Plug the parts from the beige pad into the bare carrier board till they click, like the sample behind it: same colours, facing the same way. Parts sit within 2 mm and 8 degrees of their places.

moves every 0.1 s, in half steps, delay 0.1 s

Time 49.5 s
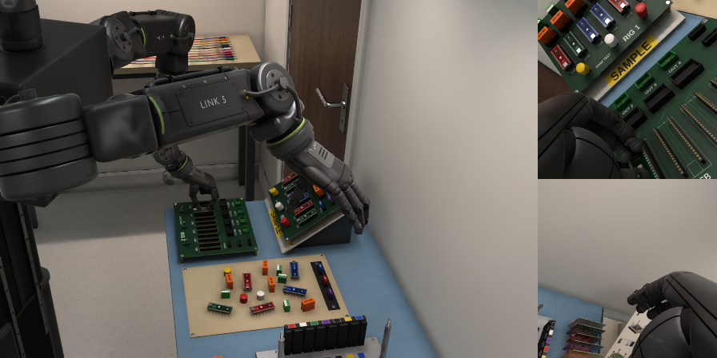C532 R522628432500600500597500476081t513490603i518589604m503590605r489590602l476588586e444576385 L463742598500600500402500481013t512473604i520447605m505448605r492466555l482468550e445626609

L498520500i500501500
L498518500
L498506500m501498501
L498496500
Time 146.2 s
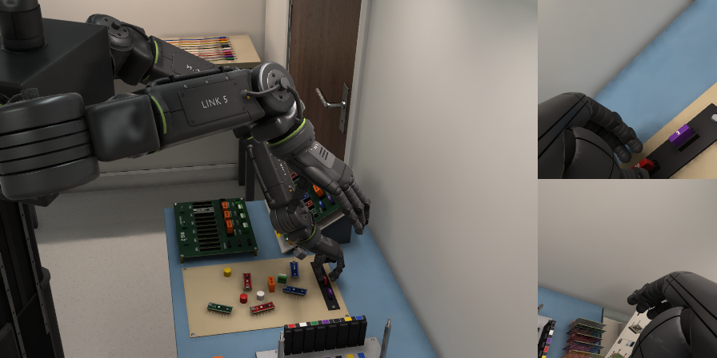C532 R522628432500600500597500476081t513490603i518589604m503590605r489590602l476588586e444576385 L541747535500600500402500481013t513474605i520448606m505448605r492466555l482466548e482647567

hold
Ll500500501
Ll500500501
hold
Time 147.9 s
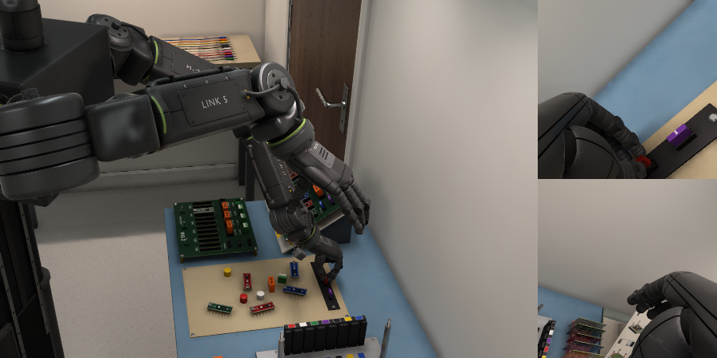C532 R522628432500600500597500476081t513490603i518589604m503590605r489590602l476588586e444576385 L540747535500600500402500481001t512468605i520455606m505454605r492466552l483467547e482647568

Lt501495498i499503499m500502499
Lt500499500i499500500m500501500r500500501l500500501
Lt500501500i500499500m500499500
Lt500501500i500498500m500498500
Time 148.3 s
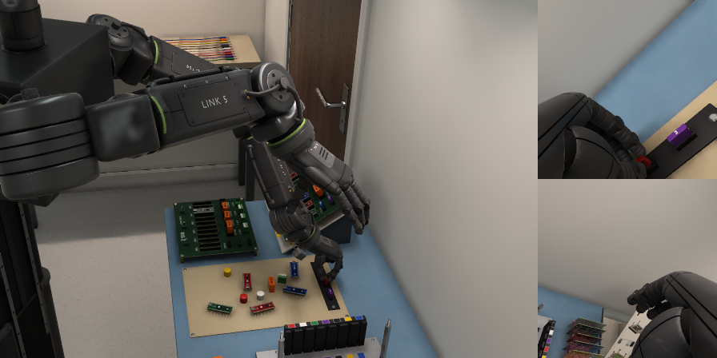C532 R522628432500600500597500476081t513490603i518589604m503590605r489590602l476588586e444576385 L540747535500600500402500481003t512469605i520454606m505453605r492466552l483467547e482647568

Lt500502500i500497500m500497500
Lt500503500i500497500m500497500
Lt500504500i500496500m500497500
Li500496500r500500502l500500501
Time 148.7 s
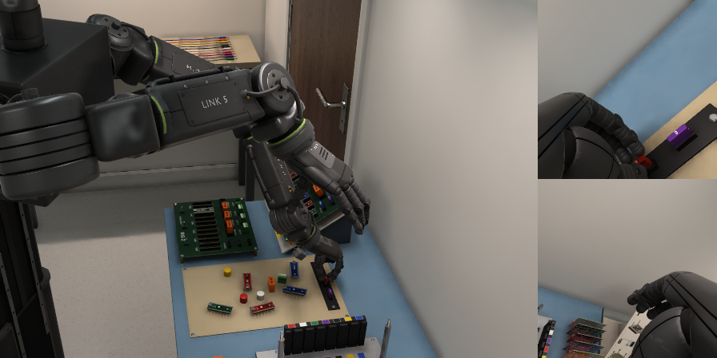C532 R522628432500600500597500476081t513490603i518589604m503590605r489590602l476588586e444576385 L540747535500600500402500481008t512471605i520451606m505450605r492466552l482467547e482647568

Lt500501500i500498500
Ll500500501
Lr500500502l500500502
L496496502
L494496502
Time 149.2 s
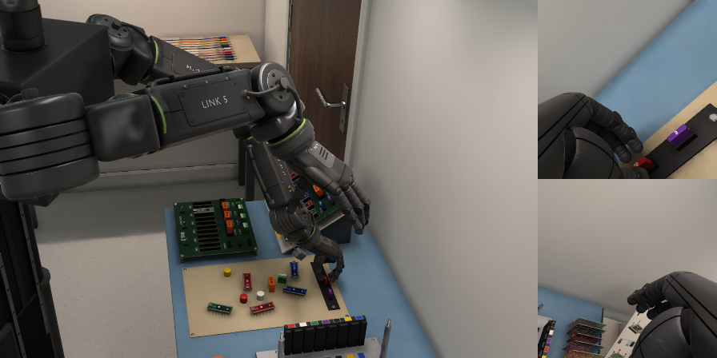C532 R522628432500600500597500476081t513490603i518589604m503590605r489590602l476588586e444576385 L540747535500600500402500481012t512473605i520449606m505449605r492466554l482467549e482647568

L494496502
L494496502
hold
hold
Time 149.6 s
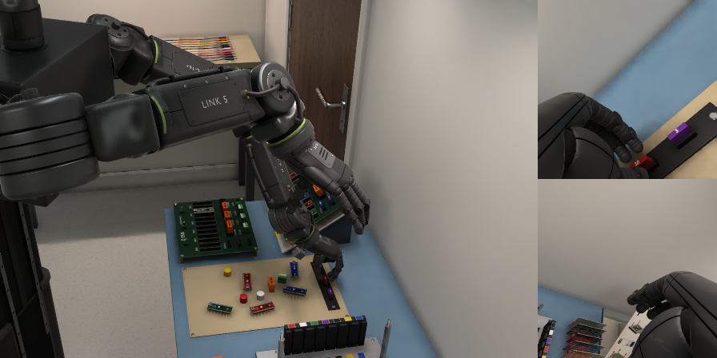C532 R522628432500600500597500476081t513490603i518589604m503590605r489590602l476588586e444576385 L540746535500600500402500481012t512473605i520449606m505449605r492467556l482467550e482647568

hold
Lt500495500i500504500m500503500
L498500500t500493500i500506500m500505500
L498500498i500506500m500505500e506498492
Lt500493500i500507500m500505500e506498492
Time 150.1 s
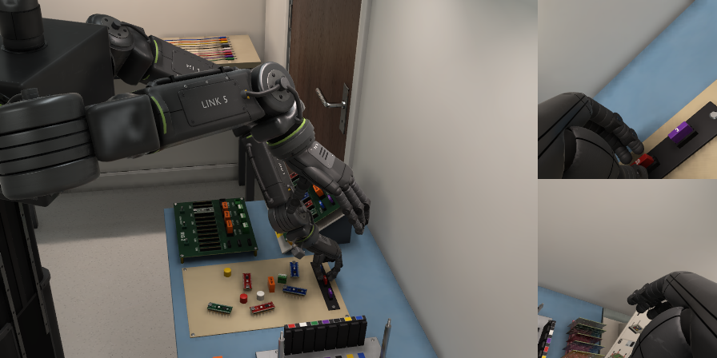C532 R522628432500600500597500476081t513490603i518589604m503590605r489590602l476588586e444576385 L540746535500600500402500481004t512469605i520452606m505452605r492467556l482467550e482647568

Lt501497499i499503499m500501499
Lt501492497i499503498m500502498r500500499l500500499
Lt502489496i498504498m500503498r500500497l500500498
Ll501500498
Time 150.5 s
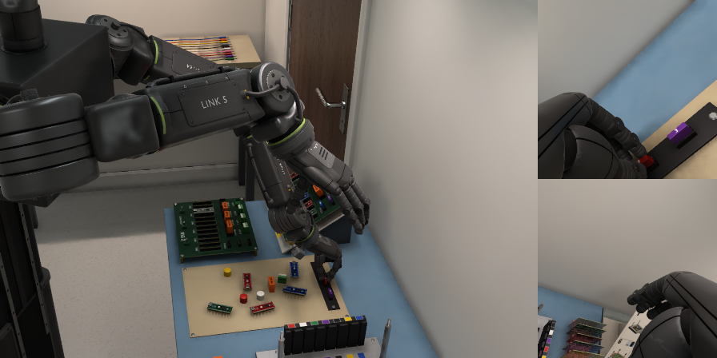C532 R522628432500600500597500476081t513490603i518589604m503590605r489590602l476588586e444576385 L540746535500600500402500481001t512468605i520454606m505453605r492466555l482467550e482646568

Lm500505498l501500498
Lr500500498l501500498
hold
hold
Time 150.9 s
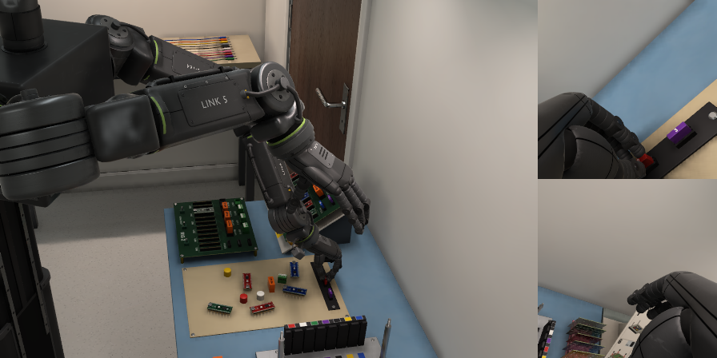C532 R522628432500600500597500476081t513490603i518589604m503590605r489590602l476588586e444576385 L540746535500600500402500481001t512467605i520454606m506453605r492467552l483467547e482646568

L498498500i499505498r500500498l500500498
L498496500
hold
L498494500
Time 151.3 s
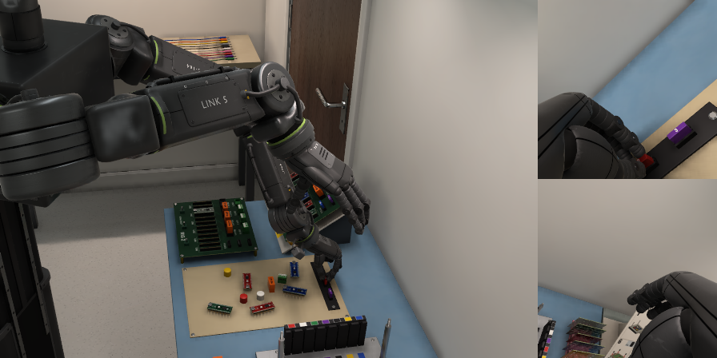C532 R522628432500600500597500476081t513490603i518589604m503590605r489590602l476588586e444576385 L540746535500600500402500481001t512467605i520454606m506453605r492467550l482467545e482646568

L498494500r500499499l500499499
L498492500
hold
hold
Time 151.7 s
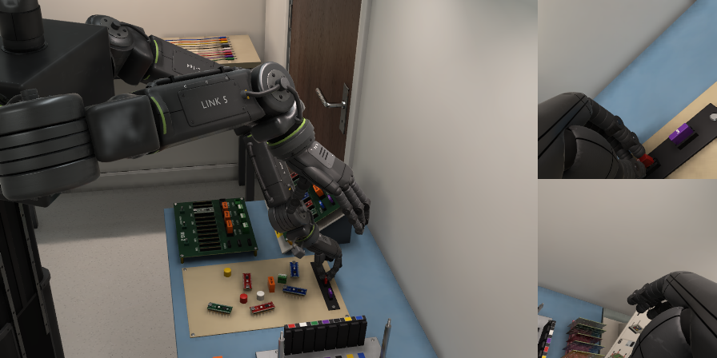C532 R522628432500600500597500476081t513490603i518589604m503590605r489590602l476588586e444576385 L540745535500600500402500481001t512467605i520454606m506453605r492466549l482466544e482646569

Lr499499499l500499499
hold
hold
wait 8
L496476502
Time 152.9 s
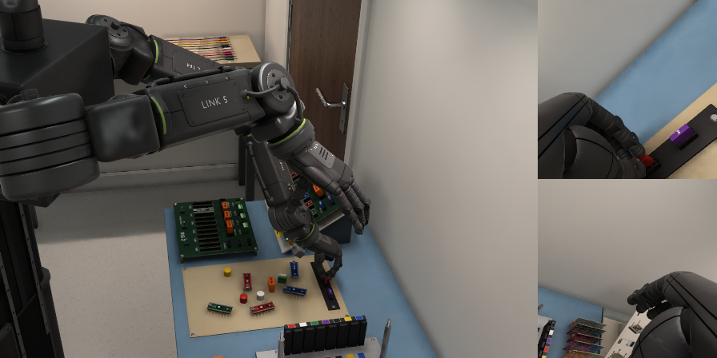C532 R522628432500600500597500476081t513490603i518589604m503590605r489590602l476588586e444576385 L540745535500600500402500481001t512467605i520454606m506453605r491465548l482465543e482645569

L490454505
L469432520
L442424539500498498500e476444581
L413436559500496498500e459448592
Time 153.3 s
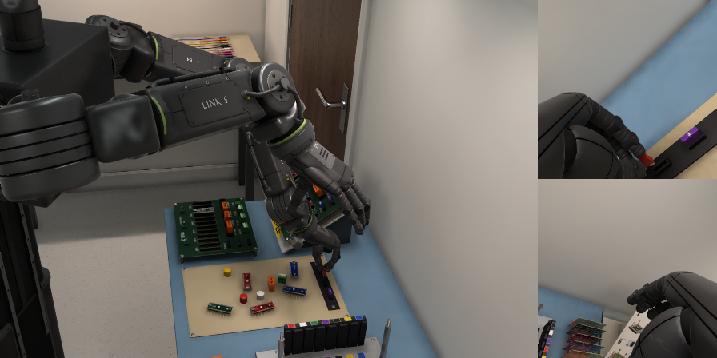C532 R522628432500600500597500476081t513490603i518589604m503590605r489590602l476588586e444576385 L536737537500600500402500481001t512467605i520454606m506453605r491465548l482465543e481640577

L392454574500494498500e443456595
L377474583500494498500e431468590
L373488587500494498500e425472584
L369496589500494498500e424476574
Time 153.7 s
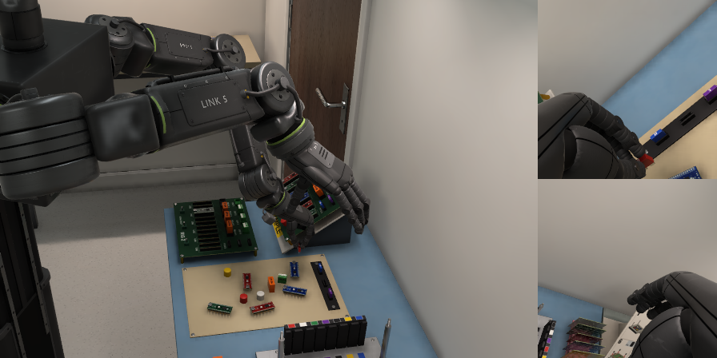C532 R522628432500600500597500476081t513490603i518589604m503590605r489590602l476588586e444576385 L519731550502600500402502478001t512467605i520454606m506453605r491465548l482465543e471633592

L371502589500494498500e426472566
L379512584
L394524572500496500500
L423540550
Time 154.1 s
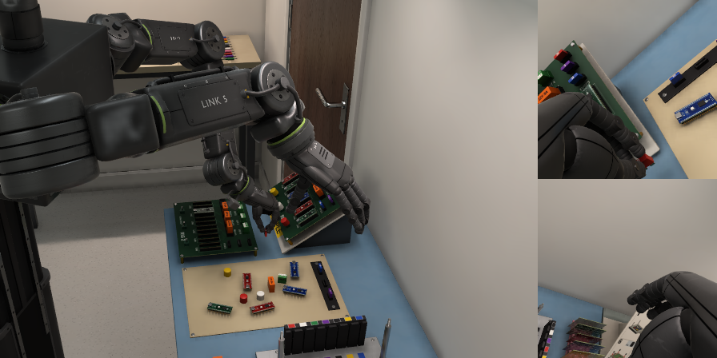C532 R522628432500600500597500476081t513490603i518589604m503590605r489590602l476588586e444576385 L501732562503600500403503476001t512467605i520454606m506453605r491465548l482465543e462630600

L454546528500498500500
L479538511
hold
hold
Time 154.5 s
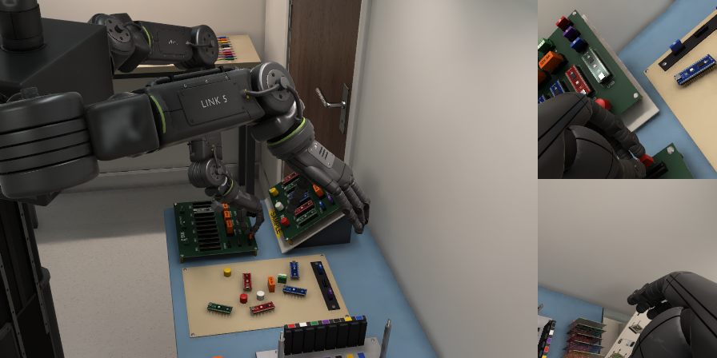C532 R522628432500600500597500476081t513490603i518589604m503590605r489590602l476588586e444576385 L494739567503600500403503475001t512467605i520454606m506453605r491465548l482465543e459633601

hold
hold
hold
hold
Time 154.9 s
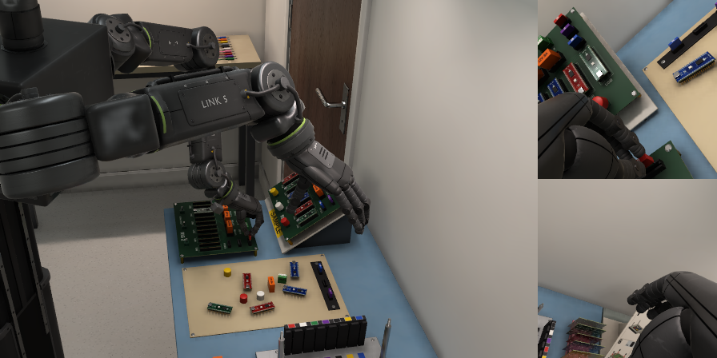C532 R522628432500600500597500476081t513490603i518589604m503590605r489590602l476588586e444576385 L494739567503600501403503475001t512467605i520454606m506453605r491465548l482465543e459633600

L498502498
hold
L496504500
L496504500
hold
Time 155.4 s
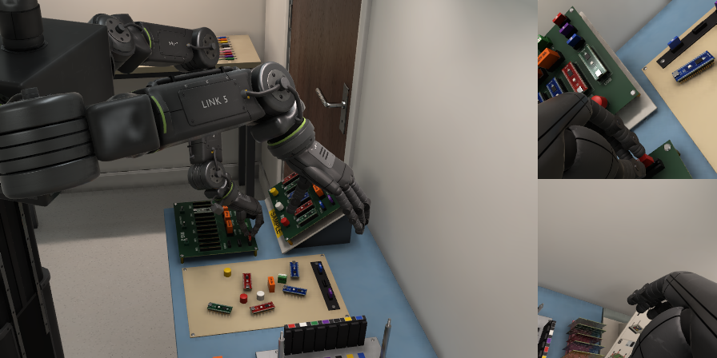C532 R522628432500600500597500476081t513490603i518589604m503590605r489590602l476588586e444576385 L494740567503600501403503475001t512467605i520454606m506453605r491465548l482465543e459634600

hold
hold
L500502498t503486495i499506498m499507497
Lt503479491i498509496m499510495r500499500
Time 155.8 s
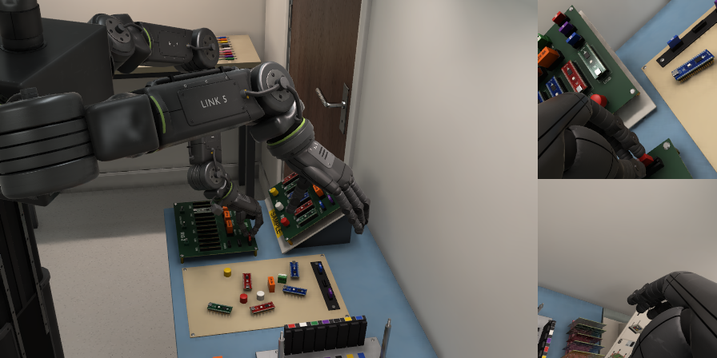C532 R522628432500600500597500476081t513490603i518589604m503590605r489590602l476588586e444576385 L494740567503600501403503475001t512467605i520454606m506453605r491465548l482465543e459634600

L500504498r500499499
L498506498
L498510498m498510495
L498510500
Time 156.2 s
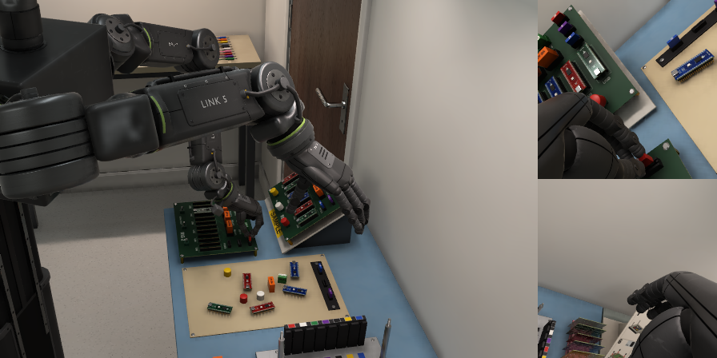C532 R522628432500600500597500476081t513490603i518589604m503590605r489590602l476588586e444576385 L494741567503600501403503475000t512466605i520455605m507454605r491464548l482465543e459634600

hold
L498508500
hold
hold
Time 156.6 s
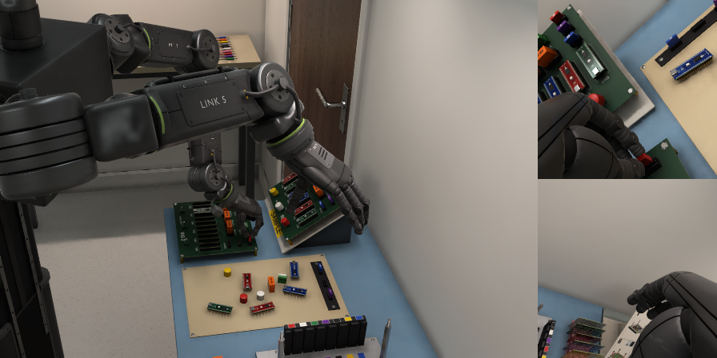C532 R522628432500600500597500476081t513490603i518589604m503590605r489590602l476588586e445576385 L494741567503600501403503475000t512466605i520455605m505454605r491464547l482465543e459635600

L498510502t505478490i498509497l500500499
L498512502t505477489i498510496m499511495
L498514502
L498516502
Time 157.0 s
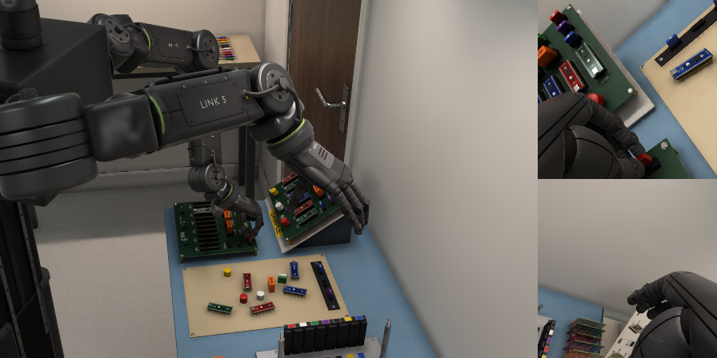C532 R522628432500600500597500476081t513490603i518589604m503590605r489590602l476588586e445576385 L494741567503600501403503475000t512466605i520454605m505453605r491464547l482465543e459635599

L498516500
L498518500
Lt503477490i497512495m499511495
hold
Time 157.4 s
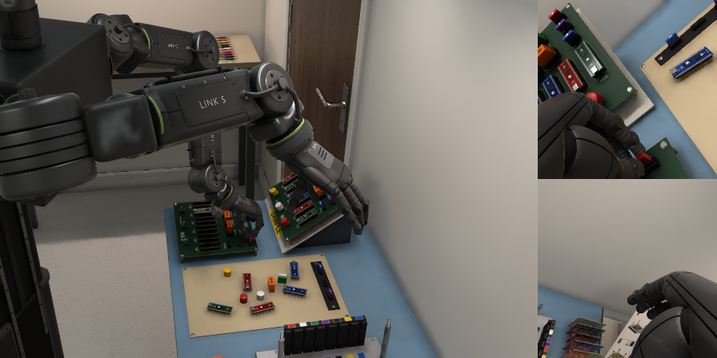C532 R522628432500600500597500476081t513490603i518589604m503590605r489590602l476588586e445576385 L494742567503600501403503475000t512466604i521454605m506453605r491464547l482465542e460636599

hold
hold
L496508500
L496506500t503479491i496510496m499510495
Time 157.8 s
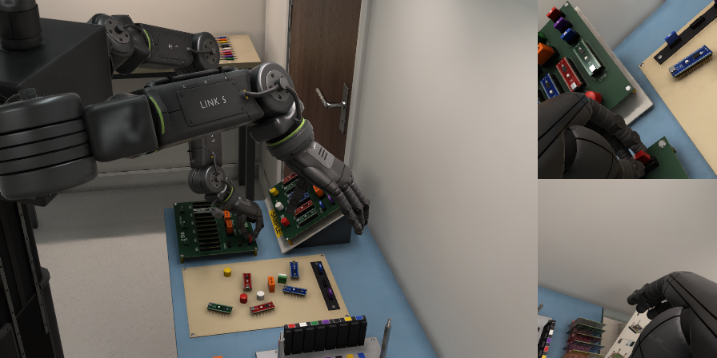C532 R522628432500600500597500476081t513490603i518589604m503590605r489590602l476588586e445576385 L494743567503600501403503474000t512466604i522455605m506453605r491464547l482465542e460636599

L496504500t503480491
L498502500t503481492m498509496
L498500500i497510496
L496498498t503482492
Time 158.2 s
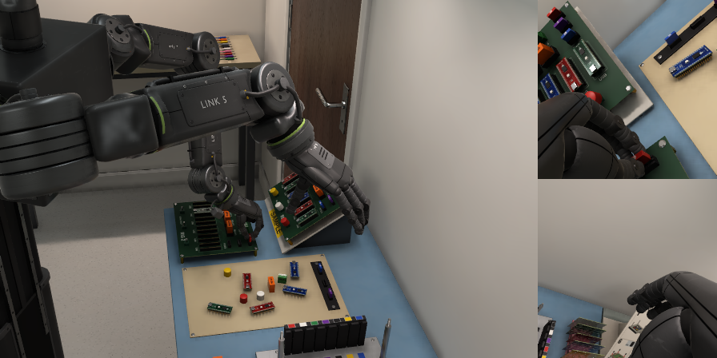C532 R522628432500600500597500476081t513490603i518589604m503590605r489590602l476588586e444576385 L494742567503600501403503475000t512466604i520454606m506453605r491464547l482465542e459635599

hold
hold
Lt503483493
hold
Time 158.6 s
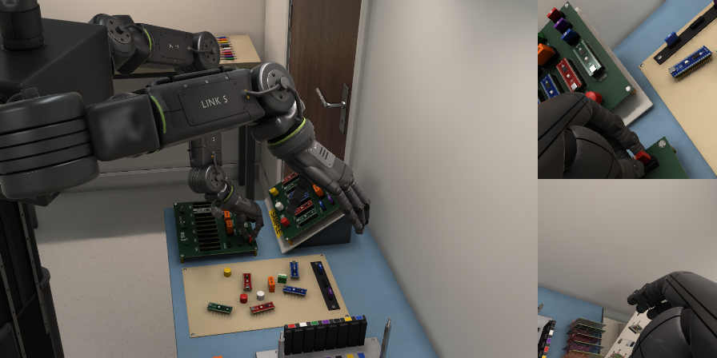C532 R522628432500600500597500476081t513490603i518589604m503590605r489590602l476588586e444576385 L494742567503600501403503475000t512466604i520454606m504453606r491464547l482465542e459635599

hold
L498500500500498500500
L498500502500496500500t502488496i498508498m501507497
L498502502500494500500t502486495i498508497m501507496
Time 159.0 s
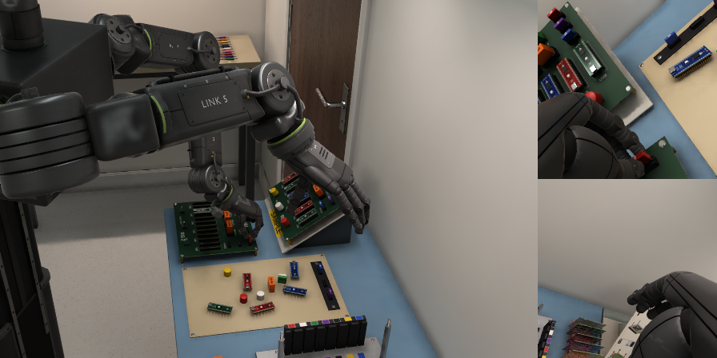C532 R522628432500600500597500476081t513490603i518589604m503590605r489590602l476588586e444576385 L494742567503600500403503474000t512466604i520454606m504453606r491464547l482465542e459635599

L498502502502494500500t502484494i498509496m500508496
L498504502t502482493i498510496m499509496
L496506502i498509496
hold
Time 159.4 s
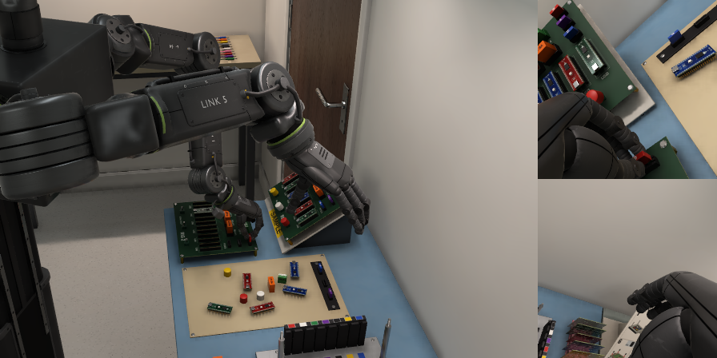C532 R522628432500600500597500476081t513490603i518589604m503590605r489590602l476588586e444576385 L494742567503600501404503472000t512466605i521454606m505453605r491464547l482465542e460636599

Lm500509495
hold
hold
L498502500
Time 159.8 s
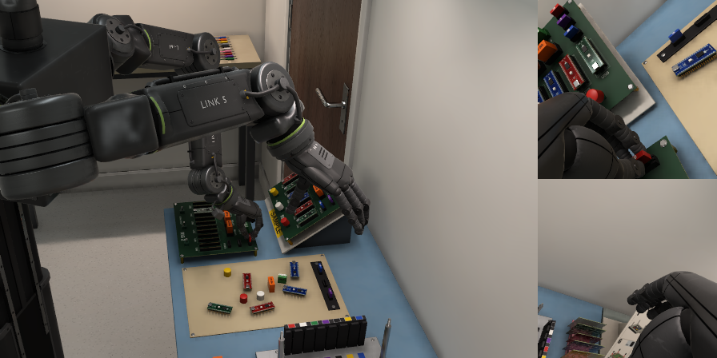C532 R522628432500600500597500476081t513490603i518589604m503590605r489590602l476588586e444576385 L494742567503600501404503471000t512466605i521454605m506453605r491464547l482465542e460636599

L498500500
L498498500
L498496502
hold
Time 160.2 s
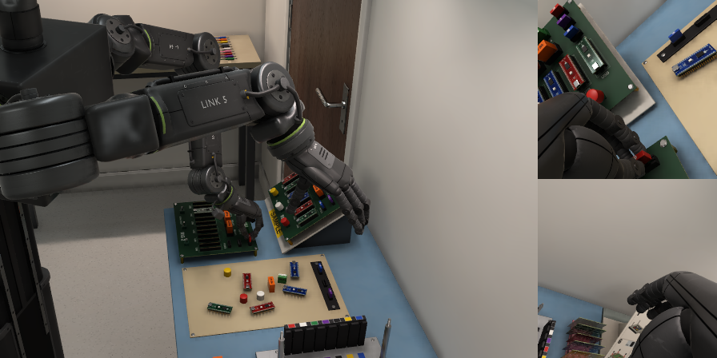C532 R522628432500600500597500476081t513490603i518589604m503590605r489590602l476588586e444576385 L494742567503600501404503471000t512466605i521454605m506453605r491464547l482465542e459636599

hold
hold
L498498498t502481492i497510496
L498500498
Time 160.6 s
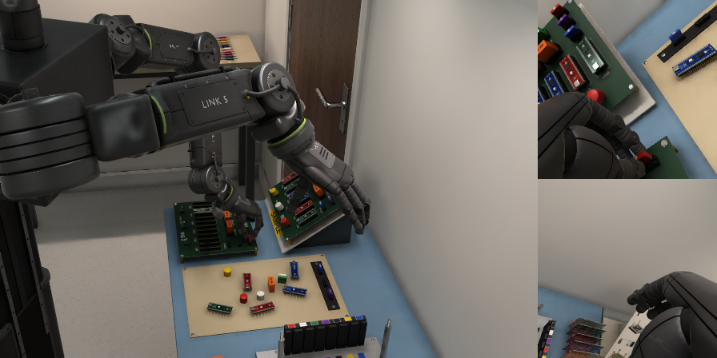C532 R522628432500600500597500476081t513490603i518589604m503590605r489590602l476588586e444576385 L494742567503600501404503471000t512466605i521454605m506453605r491464547l482465542e459636599

L498502496
L498504498m498510495
L498508498
L498510498
hold
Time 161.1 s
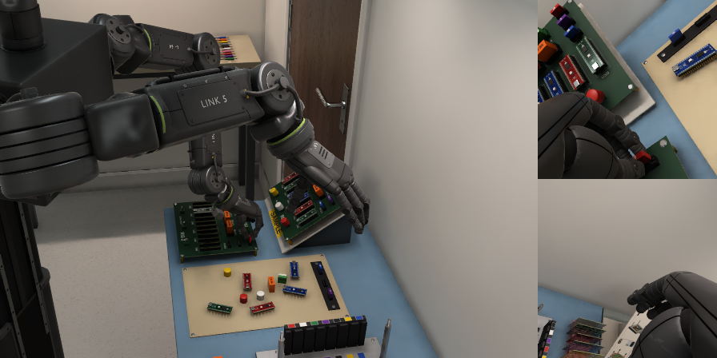C532 R522628432500600500597500476081t513490603i518589604m503590605r489590602l476588586e444576385 L494742567503600501404503471000t512466605i521455605m505453605r491464547l482465542e460636599

hold
hold
L498506500t503483493i497509497m500509496
L498504500t503485494i497508497m500508496
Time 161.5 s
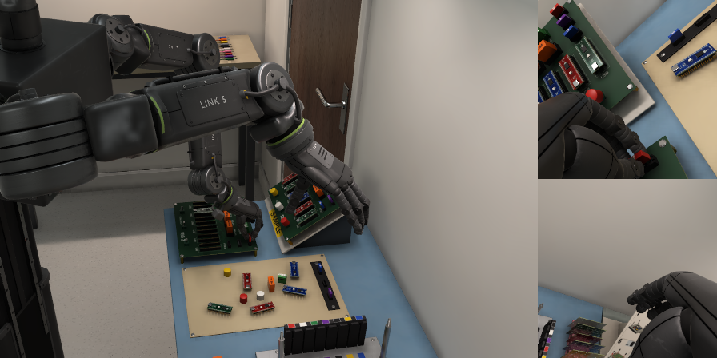C532 R522628432500600500597500476081t513490603i518589604m503590605r489590602l476588586e445576385 L494743567503600502404503471000t512466604i520454606m505453605r491464547l482465542e460636599

L498502500t502487495i498507497m500507497
L498500500t502489496i498507497m500506497e506500496
Le506500496
Lt502490496i499506498
Lt502490497m500505498
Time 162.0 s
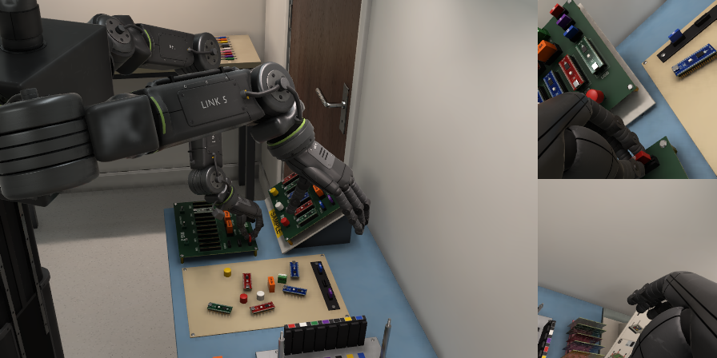C532 R522628432500600500597500476081t513490603i518589604m503590605r489590602l476588586e444576385 L494742567503600501404503471000t512466605i520454605m505453605r491464547l482465542e460636599

Li499505498
Ll500500501
Lt501490497
Lt500495499i499503500m500503499
Lt500501500i501500500m500501500l500500499
Li500499500m500499500l500500499
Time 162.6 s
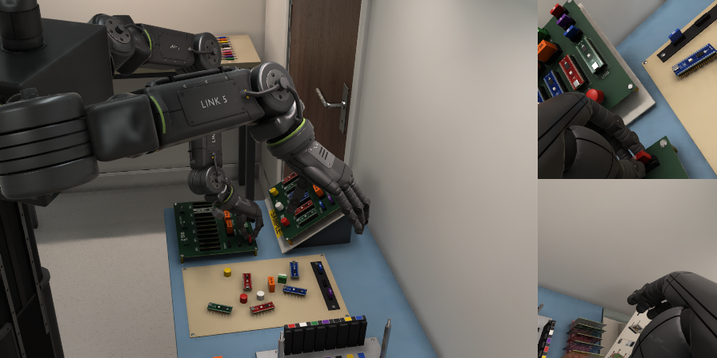C532 R522628432500600500597500476081t513490603i518589604m503590605r489590602l476588586e444576385 L494742567503600502404503471001t512467605i520454606m506453606r491464547l481465543e460636599

Lt500502500i500498500m500498500
Lt500502500i500497500m500497500
Lt500503500i500497500m500497500
Lt501508499i500492499m500492499r500500501l500500501
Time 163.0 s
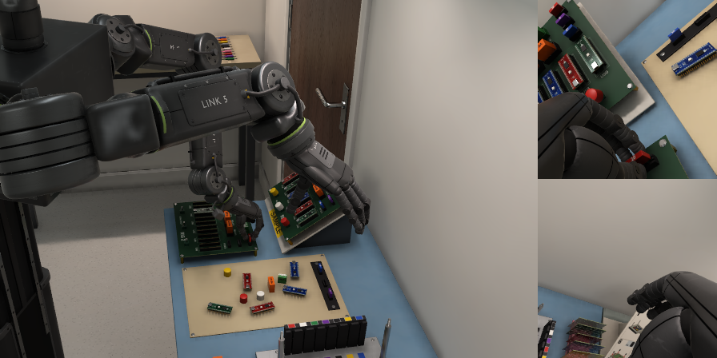C532 R522628432500600500597500476081t513490603i518589604m503590605r489590602l476588586e444576385 L494743567503600501404503471005t512469605i521452606m506451606r491464547l481465542e460636598

Lt501508500i500492500m500493500r500502505l501501504
Li499494500r500501504l501501503
Lt500503500l501501505
Lm499500500r500502503
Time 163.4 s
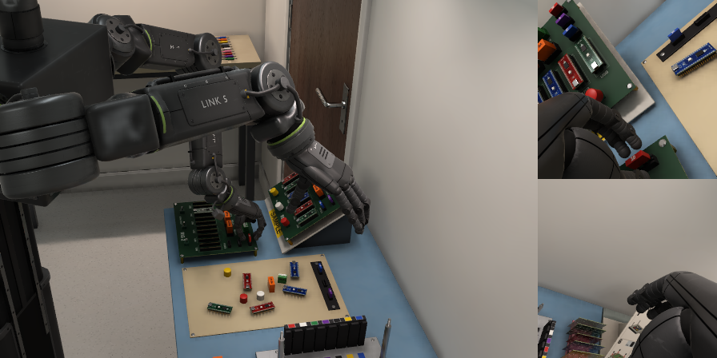C532 R522628432500600500597500476081t513490603i518589604m503590605r489590602l476588586e444576385 L494743567503600501404503471021t512477605i520444606m506443606r491465551l482466545e460636598

Lr500502503
Lr500501503
Ll500500501
Ll500500501
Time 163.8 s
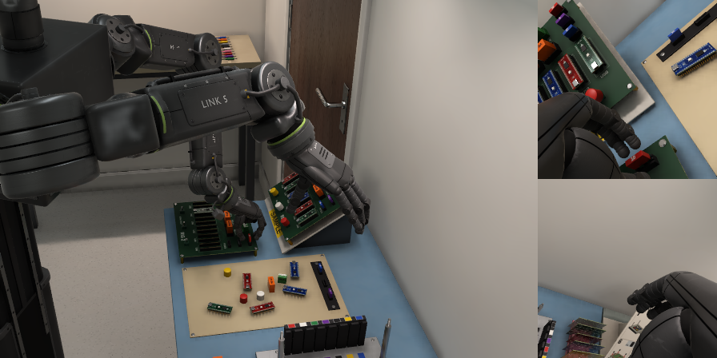C532 R522628432500600500597500476081t513490603i518589604m503590605r489590602l476588586e444576385 L494743567503600501404503471021t512478605i520444606m505443605r491467555l482467549e460636598

Lr500499501
L498492498
L498484498
L500478500
L502476500
L508480500498500502500
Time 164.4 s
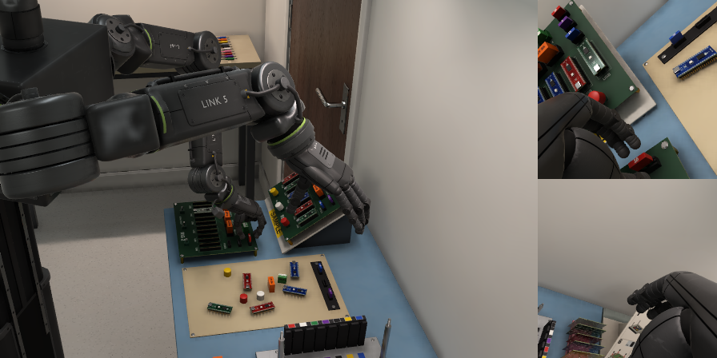C532 R522628432500600500597500476081t513490603i518589604m503590605r489590602l476588586e444576385 L494741567503600501404503471021t512478605i520444606m505443605r491466555l482467549e459634600

L516488501
L520494503498500504500
L520498503
L516500503500500504500
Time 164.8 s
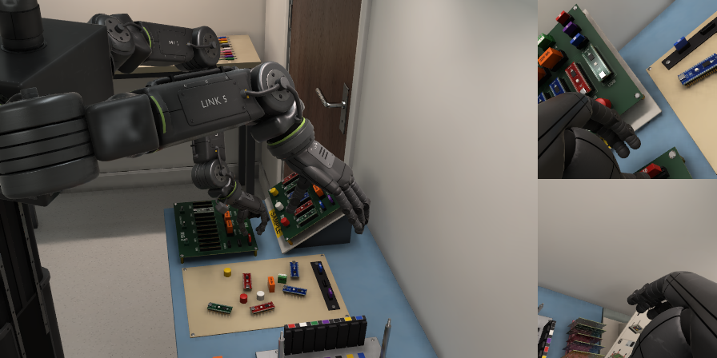C532 R522628432500600500597500476081t513490603i518589604m503590605r489590602l476588586e444576385 L497739568501600500404501471021t512478605i520444606m505443605r491466555l482467549e460633600

L508502500
hold
hold
hold
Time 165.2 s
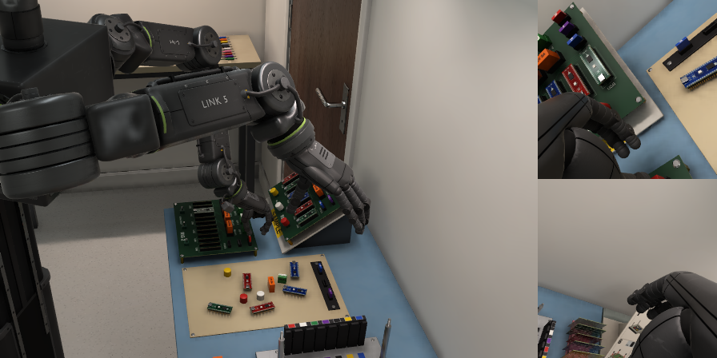C532 R522628432500600500597500476081t513490603i518589604m503590605r489590602l476588586e444576385 L498739568500600500404500471021t512478605i520444606m505443605r491466555l482467549e460633600

L496500498
L496502498
L496506498
L496508498
L498512498
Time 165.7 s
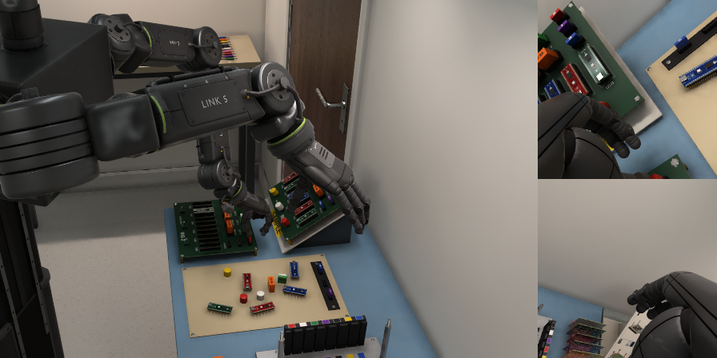C532 R522628432500600500597500476081t513490603i518589604m503590605r489590602l476588586e444576385 L498740568500600500404500471021t512478605i520444606m505443605r491466555l482467549e460633600

L498514498
L498514500
Lt502503501
hold
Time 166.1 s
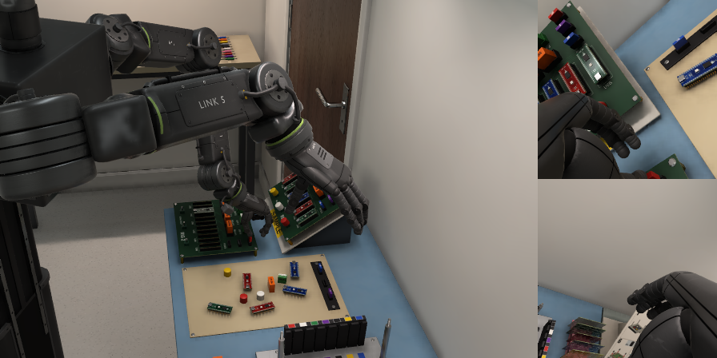C532 R522628431500600500597500476081t513490603i518589604m503590605r489590602l476588586e445576385 L498740567500600500404500471019t511475603i520444606m505443605r491466555l482467549e461634599

Lt503505502
L498512502t503506502
hold
L496512502t504507502
